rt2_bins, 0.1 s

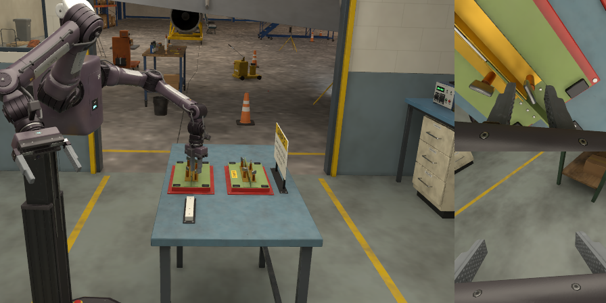R 227 -672 445, 59 -54 -60, -67 -74 1, 110. L 497 317 88, 0 -1 -100, 76 -65 0, 35. Base. Camera 653 -1698 853, 0 95 -31, 100 2 3

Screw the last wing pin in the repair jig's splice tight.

0 128 128 128 128 128 128 0 128 128 128 128 129 170 173 128 128 128
